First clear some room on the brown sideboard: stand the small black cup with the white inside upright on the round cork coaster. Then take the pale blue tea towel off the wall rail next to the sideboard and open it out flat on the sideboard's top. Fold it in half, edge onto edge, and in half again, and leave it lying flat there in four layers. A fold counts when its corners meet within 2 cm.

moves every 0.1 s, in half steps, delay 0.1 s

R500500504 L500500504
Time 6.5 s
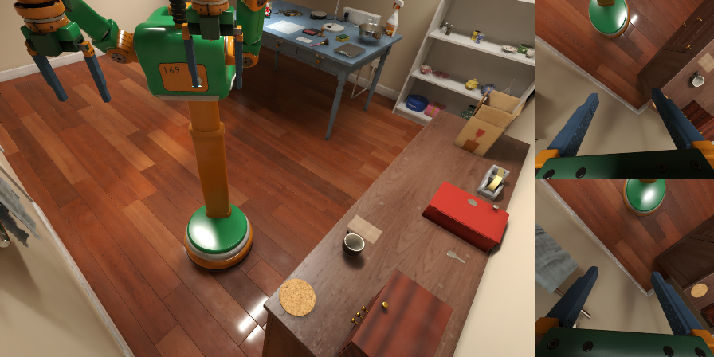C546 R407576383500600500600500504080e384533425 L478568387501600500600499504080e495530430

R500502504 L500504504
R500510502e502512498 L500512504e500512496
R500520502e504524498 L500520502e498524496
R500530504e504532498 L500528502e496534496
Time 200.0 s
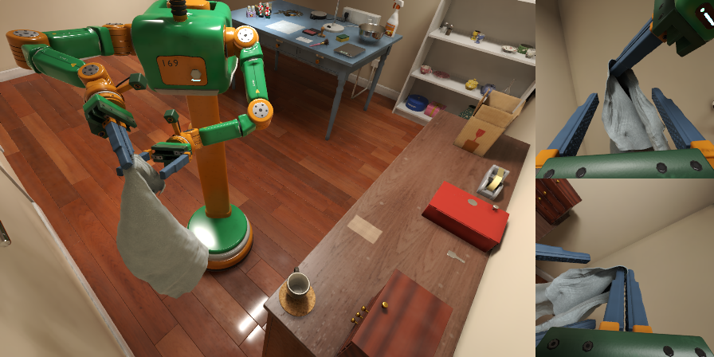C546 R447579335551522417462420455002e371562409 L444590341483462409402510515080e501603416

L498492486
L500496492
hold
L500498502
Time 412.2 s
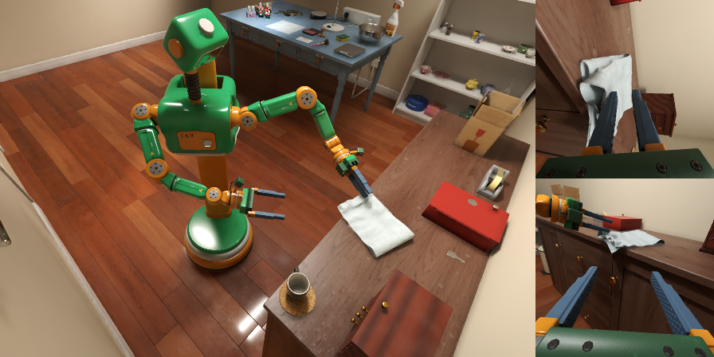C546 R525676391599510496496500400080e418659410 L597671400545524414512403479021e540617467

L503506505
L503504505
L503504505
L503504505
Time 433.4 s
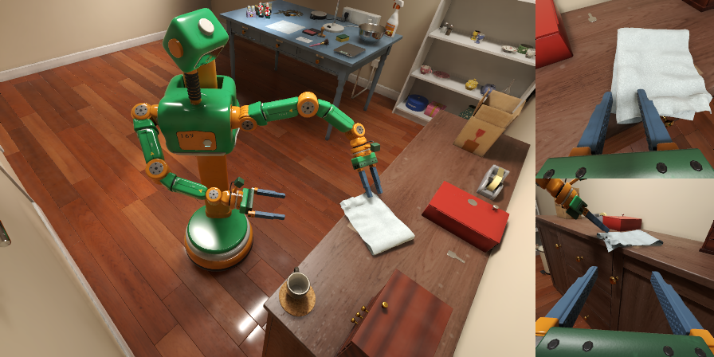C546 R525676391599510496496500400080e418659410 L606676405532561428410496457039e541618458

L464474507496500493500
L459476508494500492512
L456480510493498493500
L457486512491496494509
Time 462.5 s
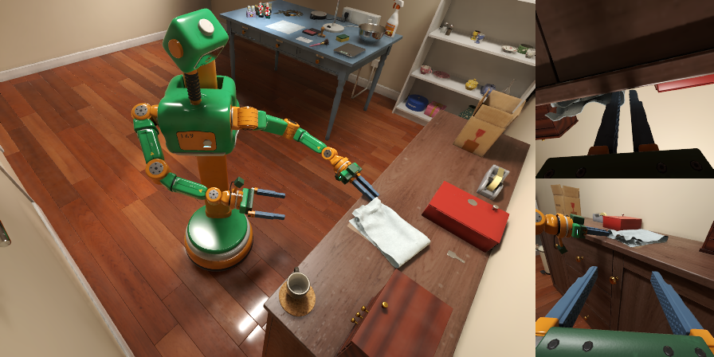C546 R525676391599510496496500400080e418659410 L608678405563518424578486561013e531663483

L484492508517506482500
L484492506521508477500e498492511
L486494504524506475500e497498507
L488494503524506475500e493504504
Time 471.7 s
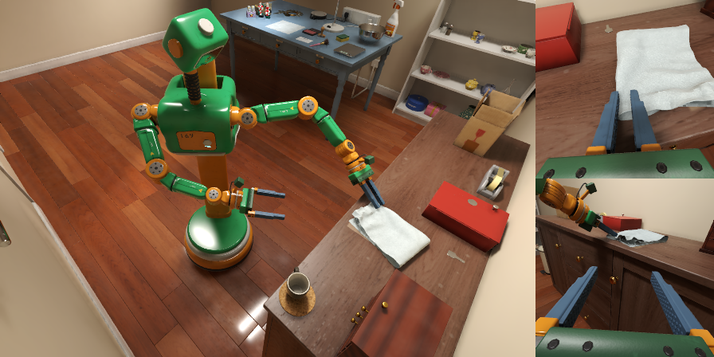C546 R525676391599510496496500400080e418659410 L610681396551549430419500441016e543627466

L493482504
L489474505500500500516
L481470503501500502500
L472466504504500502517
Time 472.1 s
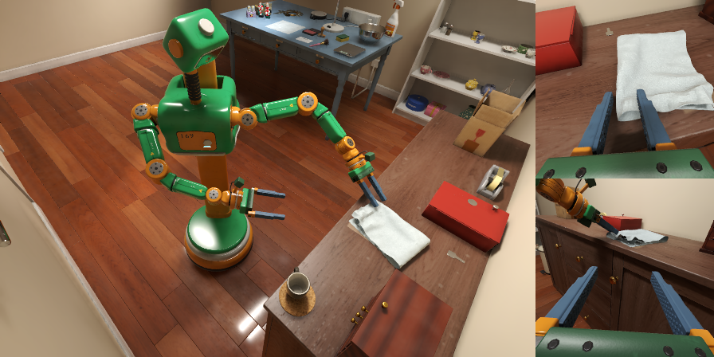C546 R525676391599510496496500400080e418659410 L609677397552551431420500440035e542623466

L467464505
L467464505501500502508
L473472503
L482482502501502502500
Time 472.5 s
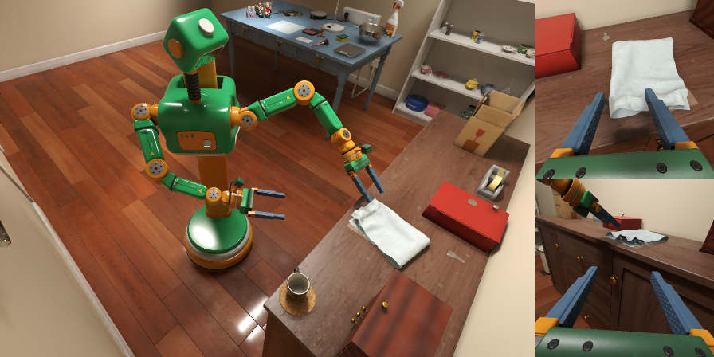C546 R525676391599510496496500400080e418659410 L603669397551553432420500440060e539614469

L489492502
hold
hold
L504502507499500498486
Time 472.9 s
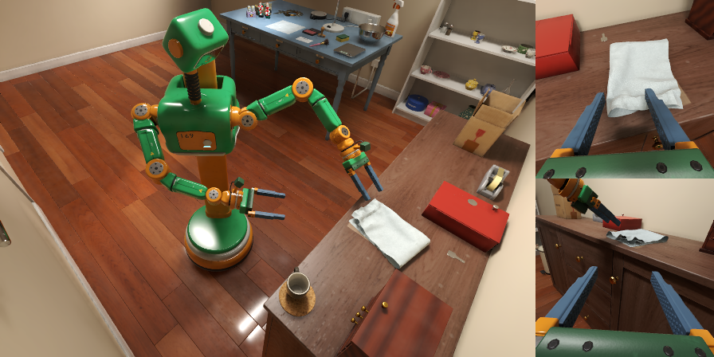C546 R525676391599510496496500400080e418659410 L601668397550553432420500440060e537611469

L512504511498502497461
L520508513496504498500
L524514518496504498481
L519518514498504497500
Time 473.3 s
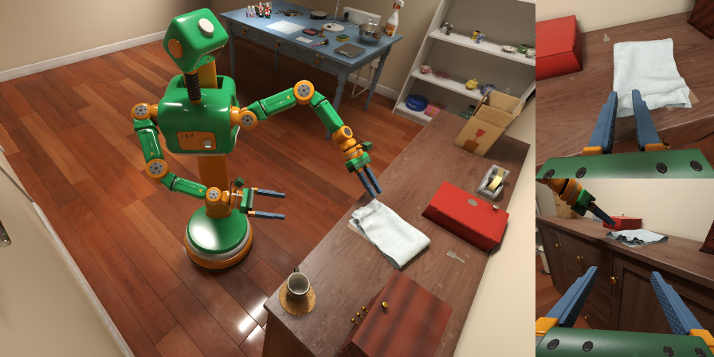C546 R525676391599510496496500400080e418659410 L605670400550551430418500442013e538614469

L511518509498502497500
L503520508
L498520504
L495518503
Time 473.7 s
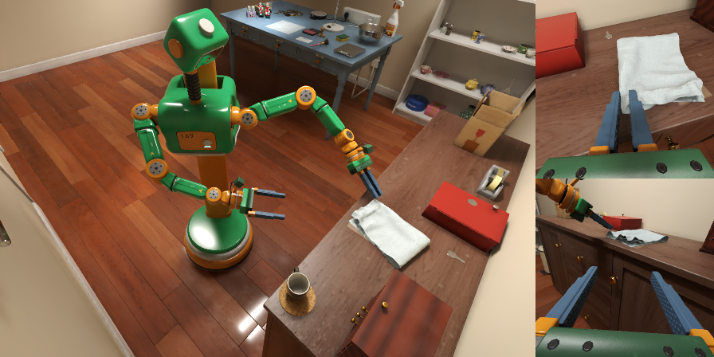C546 R525676391599510496496500400080e418659410 L607674401549549428417500443012e540619470

L495516503
L495514503
L493514504
L494512502
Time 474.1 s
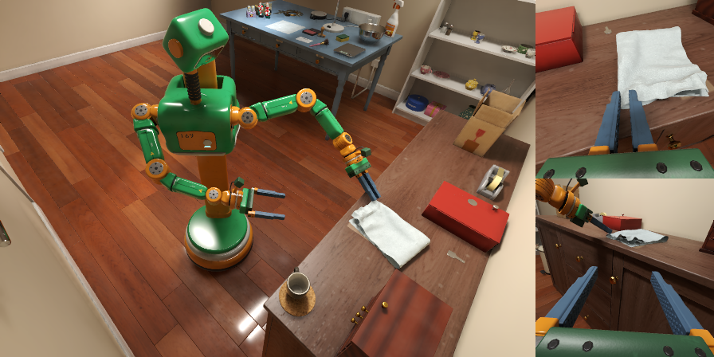C546 R525676391599510496496500400080e418659410 L607678401549549428418500443012e541623471

L496508501
L495506503
hold
hold
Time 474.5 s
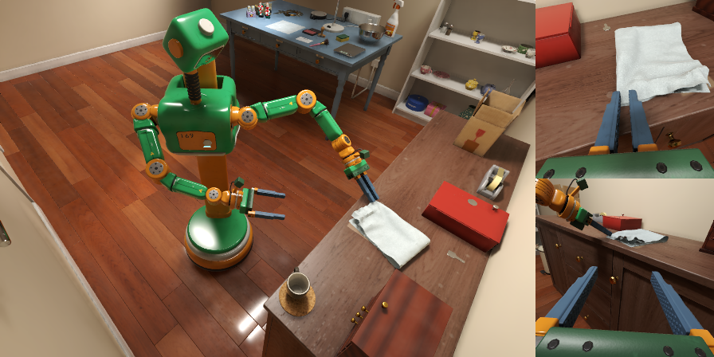C546 R525676391599510496496500400080e418659410 L607680401549549428418500443012e541624472

hold
L498500501
L498506501
L497510502
L497510502
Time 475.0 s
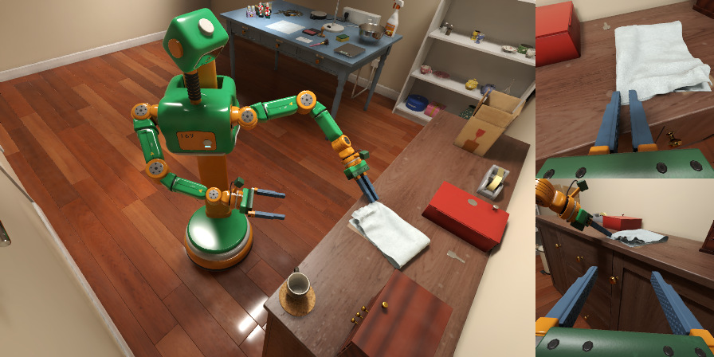C546 R525676391599510496496500400080e418659410 L607681401549550429418500443012e542625472

L497510502
L497498502
hold
hold
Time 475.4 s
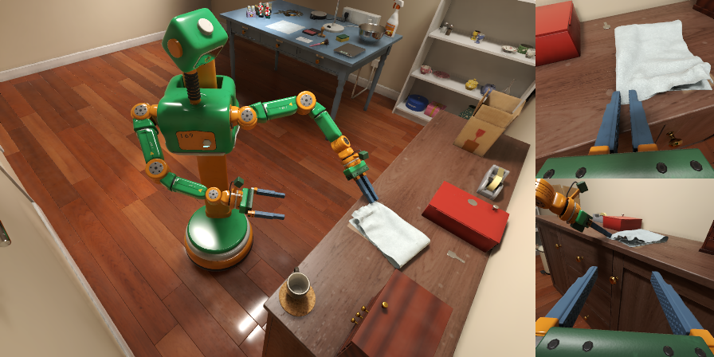C546 R525676391599510496496500400080e418659410 L607681401550549428418500443012e542626472

L497500502
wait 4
L497500499
L501500497
L501502497
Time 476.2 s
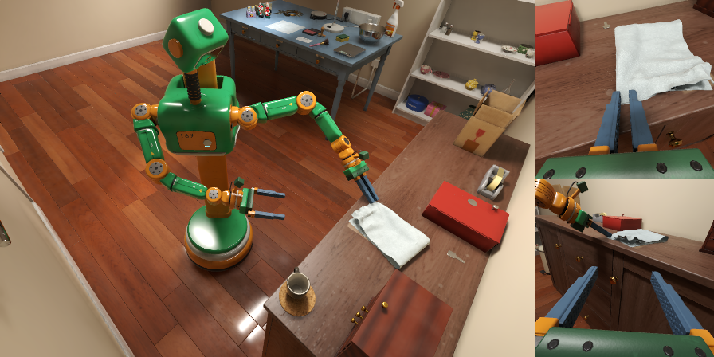C546 R525676391599510496496500400080e418659410 L607681401550549428418500443012e542626472

L501502497
L502500496
L503500493
L501502494
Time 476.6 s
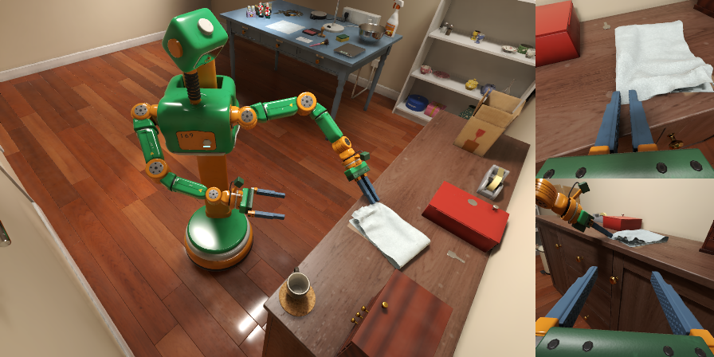C546 R525676391599510496496500400080e418659410 L607681400550549429418500443012e542626470

L501500497
L501500497
hold
hold
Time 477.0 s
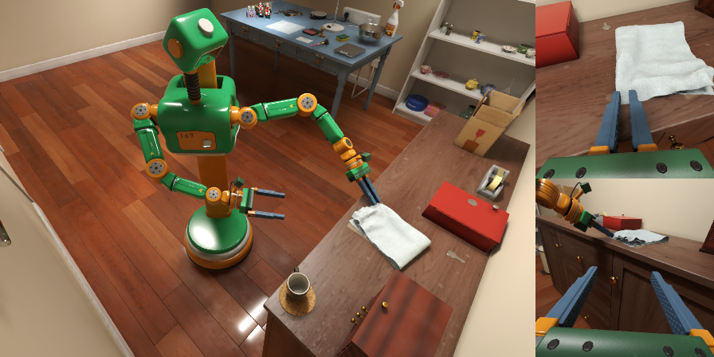C546 R525676391599510496496500400080e418659410 L608681399549549429418500443012e542626469

L498496501
L497492502
L497484502
L493476500500500500508
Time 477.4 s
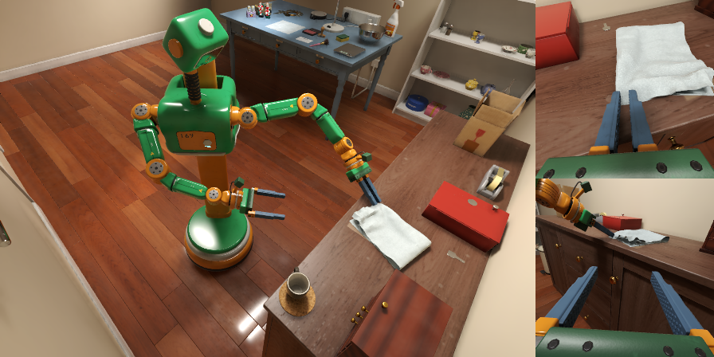C546 R525676391599510496496500400080e418659410 L608681399549550429418500443012e542625469

L483470497501500502500
L475466495501498502512
L468464492502498503500
L463466488502500503500
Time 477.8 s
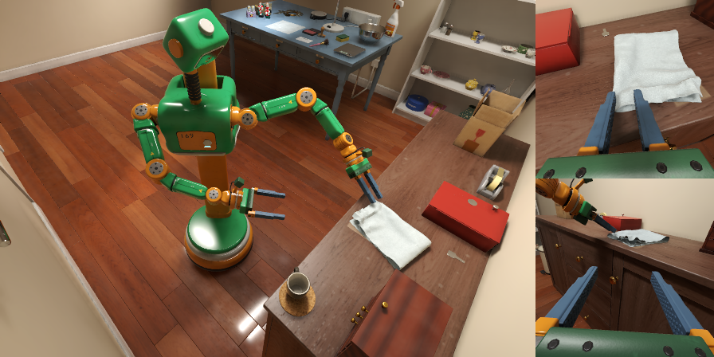C546 R525676391599510496496500400080e418659410 L606675398550551430418500442027e541619469

L458474487
L453482488501502502493
L451490487
L448496487500504500494
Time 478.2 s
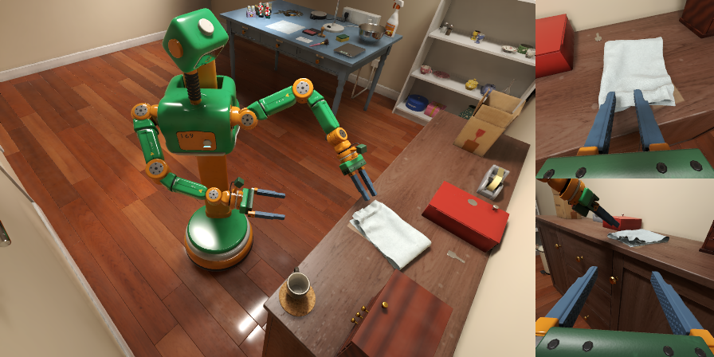C546 R525676391599510496496500400080e418659410 L597669395549553431418500442020e537612471

L445496486
L448498487500504500500
L459498489e499502506
L472498494e500500500
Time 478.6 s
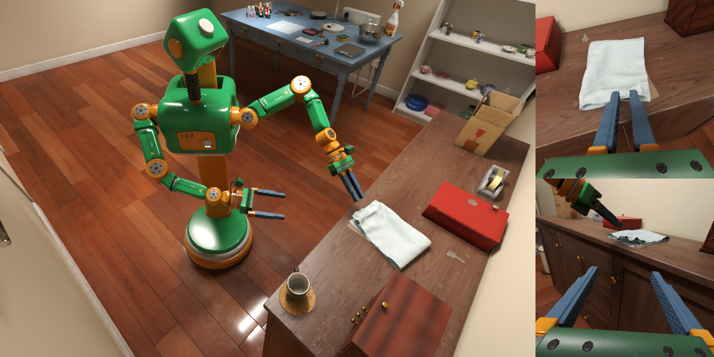C546 R525676391599510496496500400080e418659410 L586668392548553430417500444014e537614476

L484500498
L493500500498502501497
hold
hold
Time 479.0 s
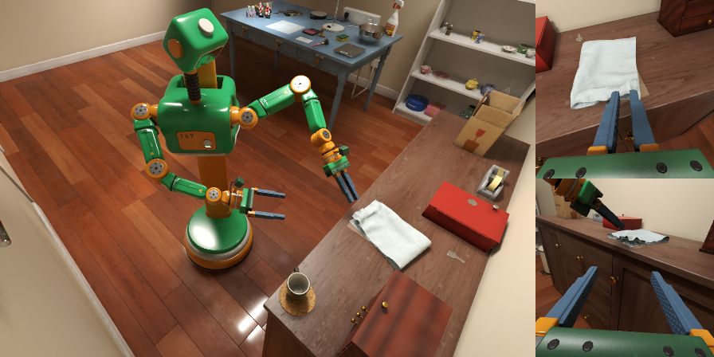C546 R525676391599510496496500400080e418659410 L582668391547553429417500445011e537614477

hold
hold
L504502495495500496500
L507504486489500491497
L508506476483500489500
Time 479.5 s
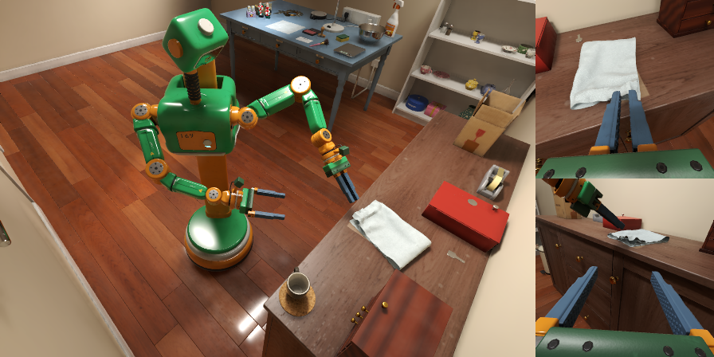C546 R525676391599510496496500400080e418659410 L583668390547551428416500445011e537616477

L509506470480498487494e518582502
L511504476481498486500e512588504
Re503502501 L507502481486500490500e504584502
L503502486488500493500e498582497
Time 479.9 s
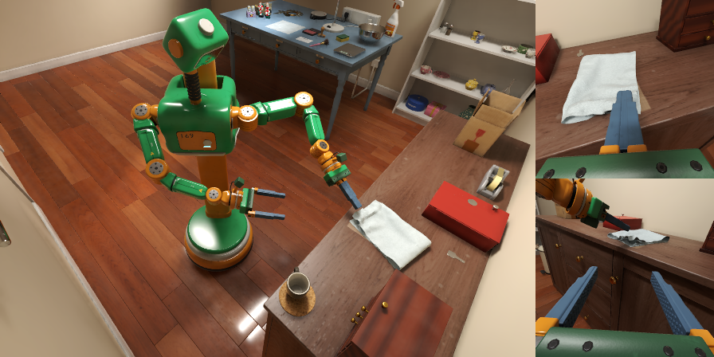C546 R525676391599510496496500400080e418659410 L585669384552536423417500445000e541633478

L502502484490500492500e491582494
L499504481490500492500e487580487
L502510482489500495500e484574479
L499514481492502498500e484560479
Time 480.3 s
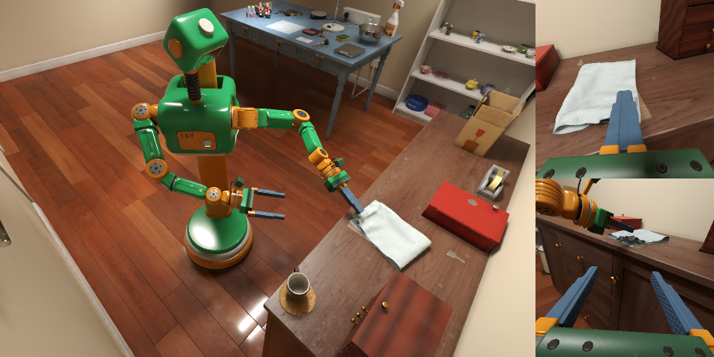C546 R525676391599510496496500400080e418659410 L587670380554526420417501444000e539651477

L498514487
L499514496
L503512501
L503508501
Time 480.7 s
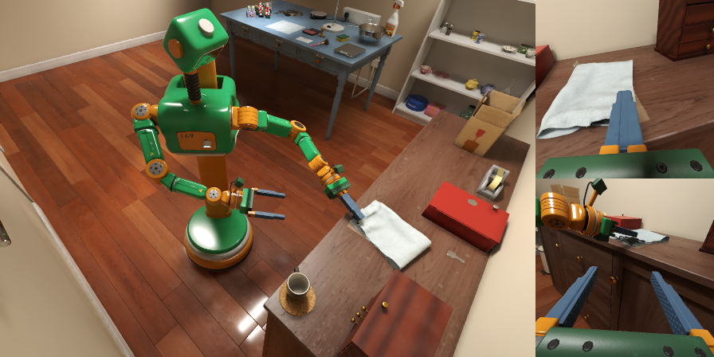C546 R525676391599510496496500400080e418659410 L587674377554523419417500445000e536660474

L504508499e497510492
L504508499e496512491
L504508499e497508492
L506506501e500504493
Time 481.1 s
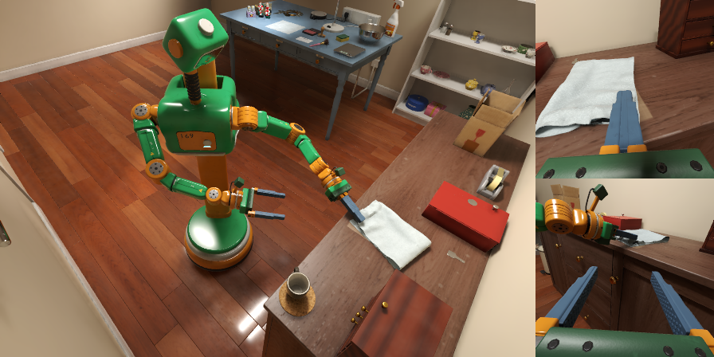C546 R525676391599510496496500400080e418659410 L589676377554523419417500445000e536662473

L506504501e500504493
L503502501
hold
hold
